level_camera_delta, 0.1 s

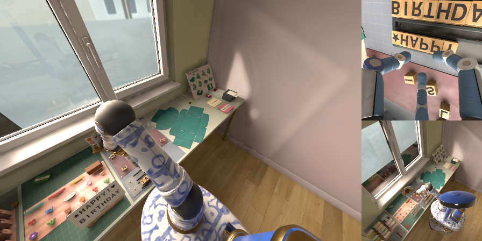R -228 713 382, 40 90 17, -84 44 -33, 43, tips 0 -29 147, 26 15 147, -25 15 146. Base. Head -46 44. Camera 1536, 0 69 72, 100 0 0

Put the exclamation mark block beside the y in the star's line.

R493500543500553500501t500500500i500500500m500500500 B500500500
